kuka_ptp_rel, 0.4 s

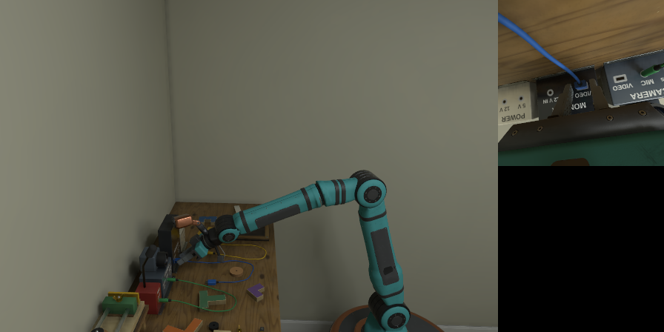R joints -6 12 98 -20 19 24, 936 66 925, 79 -3 -61, 3 100 0, 32. Camera 694 1312 1731, -1 -95 -32, -100 1 2

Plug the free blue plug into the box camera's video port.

PTP_REL {A1 -1.84, A2 -4.87, A3 2.27, A4 2.31, A5 3.58, A6 -1.64}
